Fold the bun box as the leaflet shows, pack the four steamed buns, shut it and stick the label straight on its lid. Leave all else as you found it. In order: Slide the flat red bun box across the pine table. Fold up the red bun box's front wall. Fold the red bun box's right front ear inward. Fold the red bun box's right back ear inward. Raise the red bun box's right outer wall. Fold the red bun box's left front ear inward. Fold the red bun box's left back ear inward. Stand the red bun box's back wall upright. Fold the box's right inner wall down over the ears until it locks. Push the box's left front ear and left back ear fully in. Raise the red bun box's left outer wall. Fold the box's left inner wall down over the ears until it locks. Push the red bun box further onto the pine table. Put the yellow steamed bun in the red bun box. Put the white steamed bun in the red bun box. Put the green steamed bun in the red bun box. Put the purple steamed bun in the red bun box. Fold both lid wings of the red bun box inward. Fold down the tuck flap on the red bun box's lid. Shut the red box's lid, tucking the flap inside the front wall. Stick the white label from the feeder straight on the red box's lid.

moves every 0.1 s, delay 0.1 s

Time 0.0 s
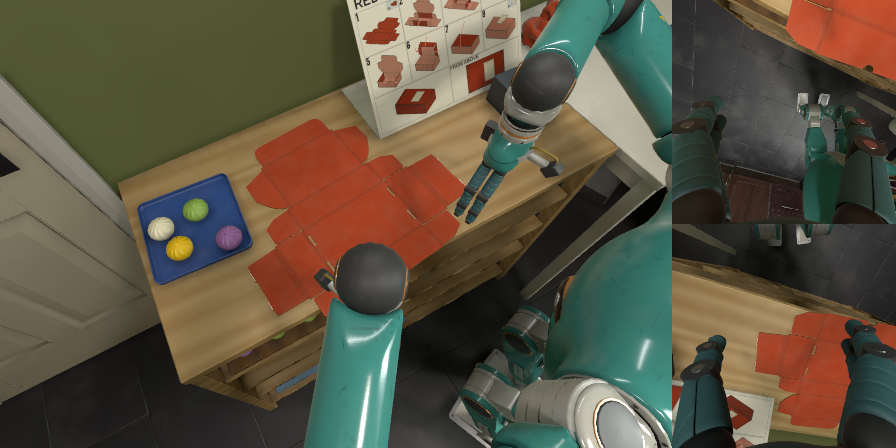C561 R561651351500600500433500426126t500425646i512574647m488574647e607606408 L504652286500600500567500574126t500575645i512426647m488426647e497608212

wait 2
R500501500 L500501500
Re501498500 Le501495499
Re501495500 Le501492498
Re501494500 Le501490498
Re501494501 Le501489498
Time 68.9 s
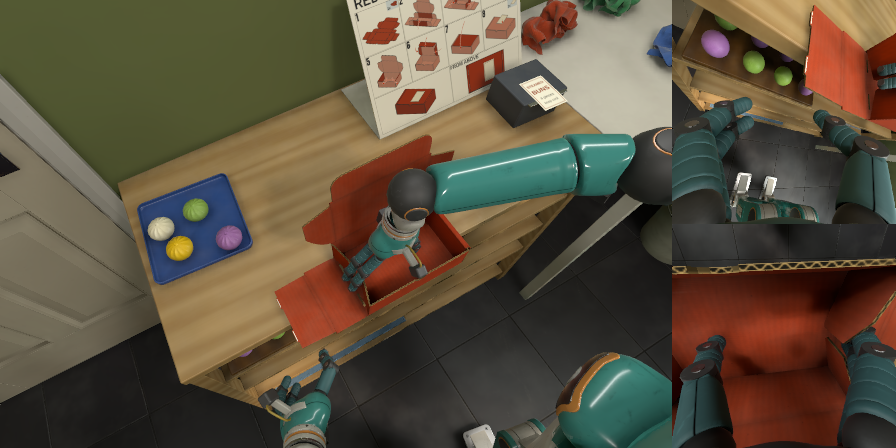C561 R515677326488599497413488451126t500425645i512574647m488574646e594604324 L478689277491569572571453553065t500541646i512459647m488459646e466631164

L495520525500500501500t500488498i500508499m500508499e514532517
L494520531t500494500i500505500m500505500e514534524
L496513524t500498500i500504500m500504500e510523519
Ri500500499 L499506510t500488497i500511498m500511498e505509508
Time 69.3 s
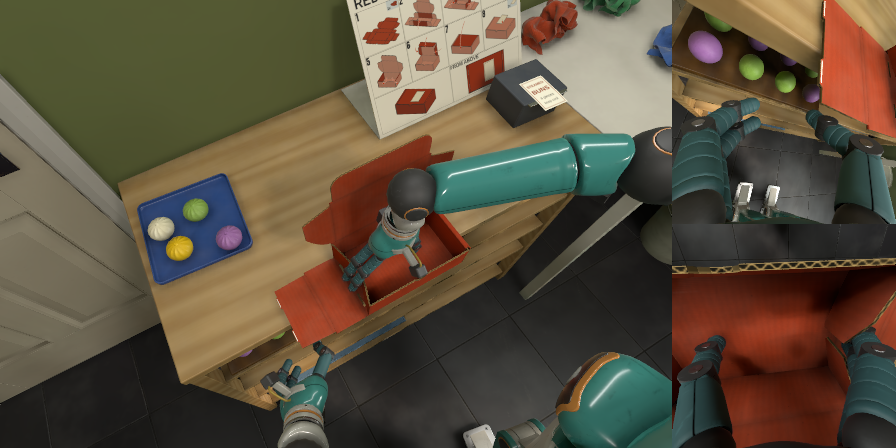C561 R514677326488599497413488451126t500425645i512574647m488574647e594604324 L476697288491568573572454552047t500532645i512468646m488468646e474646172

Lt500495500i500505500m500504500e501501501
Li500504501m500504501
Lt500493499i500506500m500506500
Lt500501501i500500501m500501501
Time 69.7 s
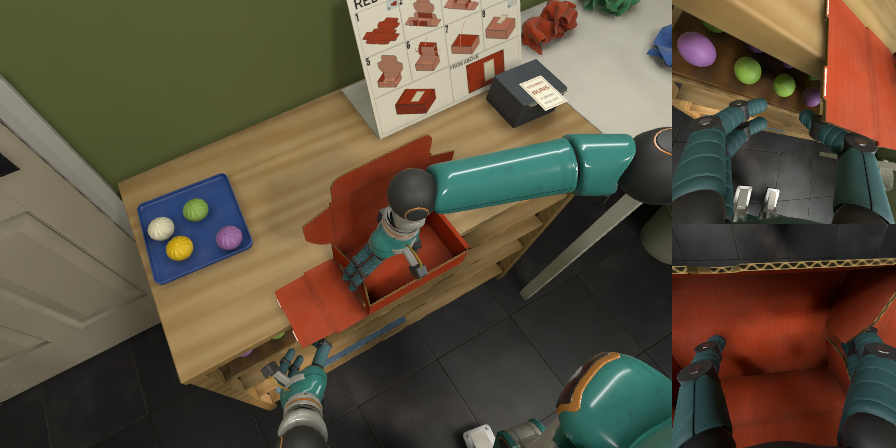C561 R515677326488599497413488451126t500425645i512574646m488574647e594604324 L476698289491568573572454552036t500526645i512474646m488473646e474647172

Rt500509504i500500501 L499501500i500499500
L498501500t500504501
Li500499500m500499500
hold
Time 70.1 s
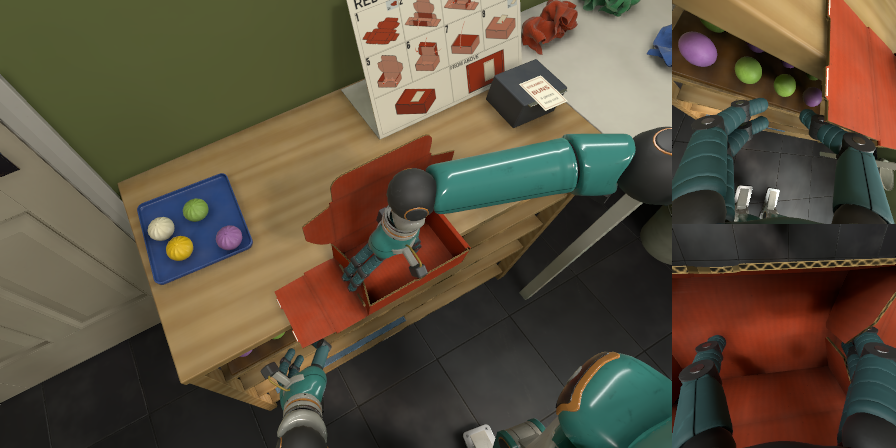C561 R515677326488599497413488451126t500425646i512575646m488574647e594604324 L475698288491568573572454552035t500526646i512474647m488475647e474647172

hold
L496487500500502496500
Ri500498500 L492474499501505493500
L493468500501506492500
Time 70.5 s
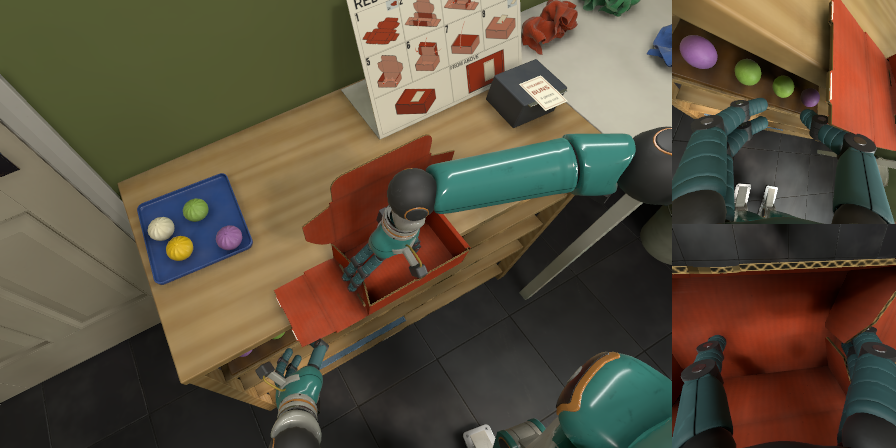C561 R515677326488599497413488451126t500425646i512575646m488574647e594604324 L474694288495568573571451551035t500527645i512474646m488474647e472644172

Rt500508503 L498467502500505492500
L504467505498505492500
L508467508498505492500
L510469510497505492500
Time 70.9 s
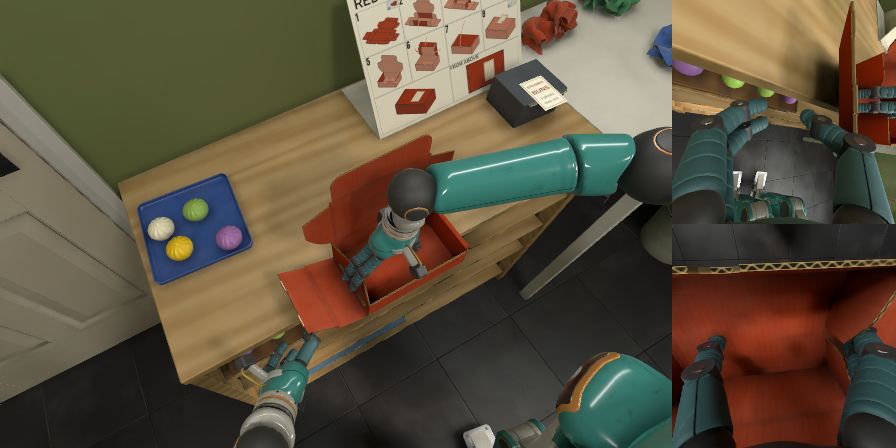C561 R515677326488599497413488451126t500425646i512573646m488574647e594604324 L474680289508568573569443545035t500527645i512474646m488474647e459628173

Ri500501500 L513472512496506492500
R503507501495500509500 L517475515495507492500t500501500
R505504502492500514500t500507502i500501501 L520478517494508492500
R506503503491500517500 L520483519494508494500
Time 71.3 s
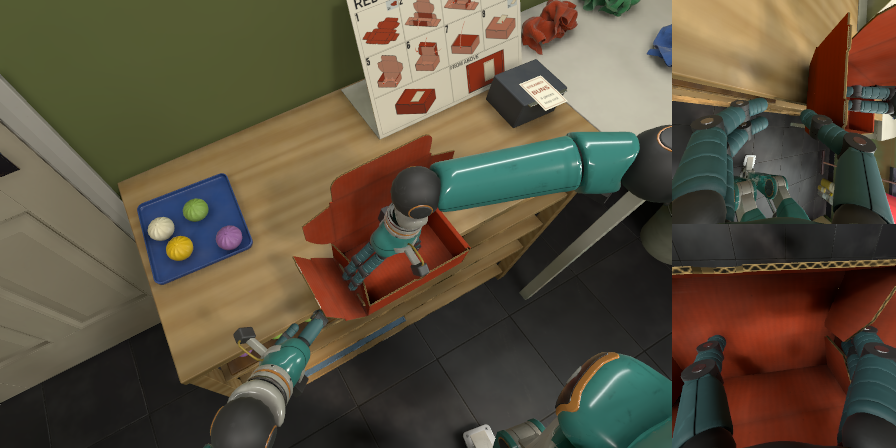C561 R515676326484599495414483452126t500425646i512574646m488574647e596604325 L480668294523570568566438542035t500527645i512474646m488474647e451617181

R507504503491499517500i500499500 L519489519494507495500
R507504503490499516500 L518493519495507496500
R506505503491500516500 L517495520495507497500
R503508502493500512500t500504502 L516497521496507498500
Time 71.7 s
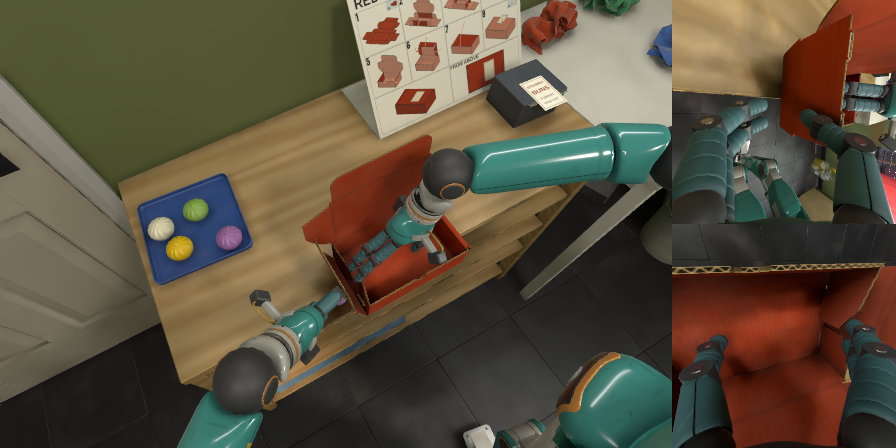C561 R517672327467594486419465454126t500427646i512574647m488574647e608607329 L489663302535572559566436539035t500527645i512474646m488474647e448618194

R501511500 L514498520497506498500t500501501
Rt500502501 L508499512498504499500
L500500504499501500500
Rt500501501 L486503494503494502500
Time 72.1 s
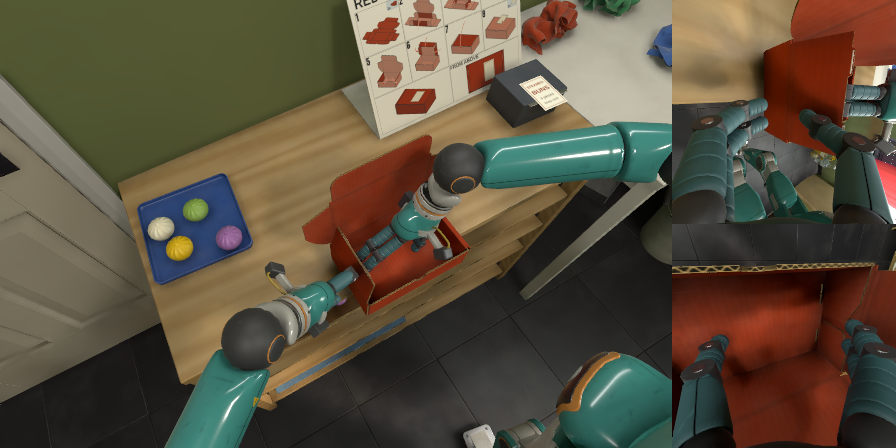C561 R517671328464592484420460455126t500428646i512574646m488574647e612608330 L494662308541574554568436536034t500526646i512474647m488474647e448621205

L474505487506489503500t500502500
Rt500501500 L468507484505491503500t500502500
Rt500501500 L467509486
Rt500501500 L466514491499502501500
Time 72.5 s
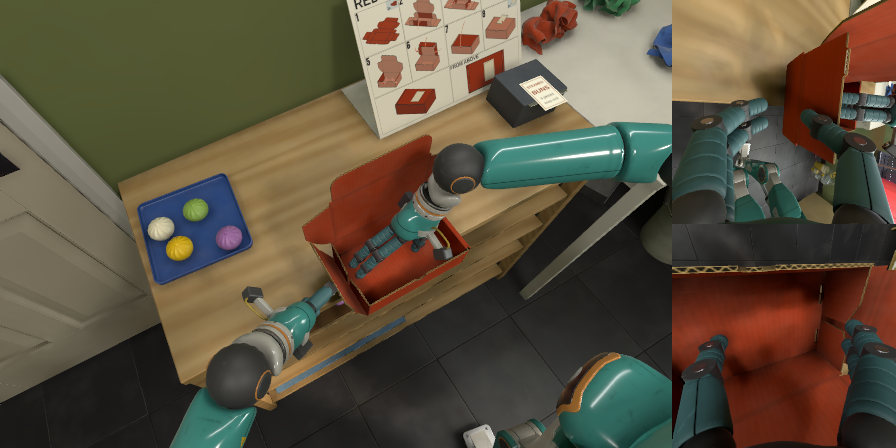C561 R517671327463592484420460455126t500427646i512574646m488574647e612608330 L483664302532572562566436540036t500528646i512474646m488474647e448618195

Rt500500501 L465519495495506501500t500499500
L466522500491509501500
R500510500 L471522503490511501500
R501498500t500500499 L483513503493508500500
